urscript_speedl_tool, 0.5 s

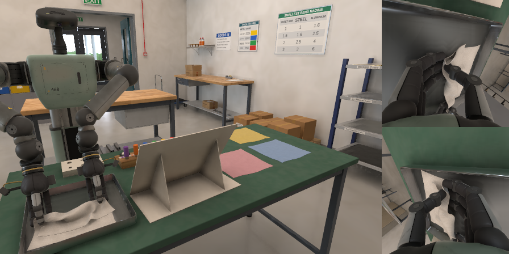R -479 504 627, 28 85 -45, -43 53 73, 1, tips 0 -7 143, 23 4 144, 0 12 147, -23 6 145. L -335 507 741, 27 85 -46, 42 -53 -73, 0, tips 0 6 143, 23 -9 145, 0 -12 146, -23 -7 145. Base. Camera 537, 0 30 95, 100 0 0

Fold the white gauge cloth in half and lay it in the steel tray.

speedl(in_tool([-0.001, 0.000, -0.003, -0.06, -0.01, 0.01]), a=5) # right
rq_move(234) # right
set_thumb([0.000, -0.033, 0.007]) # right
set_index([0.000, 0.020, 0.004]) # right
set_middle([0.000, 0.020, 0.003]) # right
set_ring([0.000, 0.019, 0.004]) # right
speedl(in_tool([0.000, -0.001, -0.002, 0.06, -0.01, 0.00]), a=5) # left
rq_move(229) # left
set_thumb([0.000, 0.034, 0.009]) # left
set_index([0.000, -0.019, 0.003]) # left
set_middle([0.000, -0.017, 0.003]) # left
set_ring([0.000, -0.017, 0.005]) # left
set_base([0.000, 0.000, 0.000])
